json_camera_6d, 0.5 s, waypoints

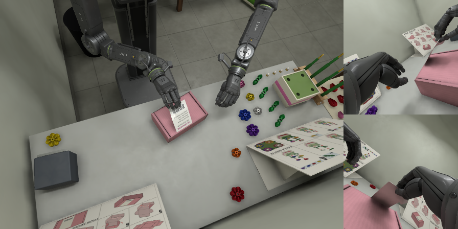R 21 -38 719, 39 85 36, 35 22 -91, 0, tips 13 35 104, 17 44 105, 4 45 104, -11 42 102, -23 43 92. L 185 -53 767, -44 69 57, 5 -61 79, 14, tips 13 -26 104, 18 -53 106, 3 -53 105, -11 -53 102, -23 -54 92. Base. Camera 1584, 7 -37 -93
{"right": {"position": [0.021, -0.038, 0.719], "rotation": [0.852, -0.479, 0.212, 0.350, 0.221, -0.910], "gripper": 0.000, "thumb": [0.013, 0.035, 0.104], "index": [0.017, 0.044, 0.105], "middle": [0.004, 0.045, 0.104], "ring": [-0.011, 0.042, 0.102], "little": [-0.023, 0.043, 0.092]}, "left": {"position": [0.185, -0.053, 0.767], "rotation": [-0.894, -0.381, -0.236, 0.054, -0.615, 0.787], "gripper": 0.014, "thumb": [0.013, -0.026, 0.104], "index": [0.018, -0.053, 0.106], "middle": [0.003, -0.053, 0.105], "ring": [-0.011, -0.053, 0.102], "little": [-0.023, -0.054, 0.092]}, "base": [0.000, 0.000, 0.000]}

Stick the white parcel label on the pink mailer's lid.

{"right": {"position": [0.005, -0.045, 0.752], "rotation": [0.852, -0.479, 0.210, 0.347, 0.219, -0.912], "gripper": 0.000, "thumb": [0.014, 0.042, 0.101], "index": [0.017, 0.038, 0.103], "middle": [0.004, 0.043, 0.103], "ring": [-0.011, 0.042, 0.102], "little": [-0.023, 0.043, 0.092]}, "left": {"position": [0.171, -0.044, 0.764], "rotation": [-0.894, -0.382, -0.235, 0.056, -0.615, 0.787], "gripper": 0.015, "thumb": [0.013, -0.026, 0.104], "index": [0.018, -0.053, 0.106], "middle": [0.003, -0.053, 0.105], "ring": [-0.011, -0.053, 0.102], "little": [-0.023, -0.055, 0.092]}, "base": [0.000, 0.000, 0.000]}
